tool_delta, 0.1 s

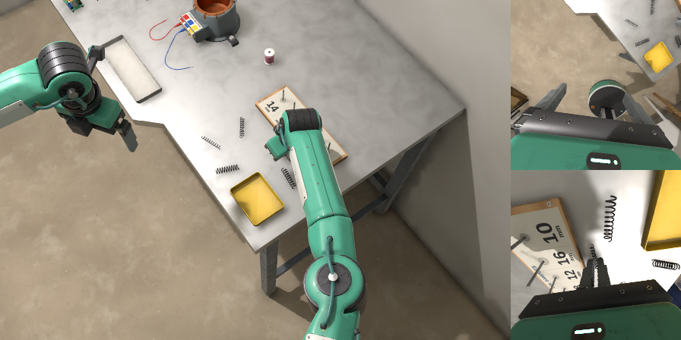R 45 1109 574, -15 96 23, -81 1 -58, 7. L -314 838 467, 0 100 0, 93 0 -36, 110. Camera 1131, -2 91 42, 100 2 0

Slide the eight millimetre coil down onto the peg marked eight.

R494499483507499487497 L500500500500500500500
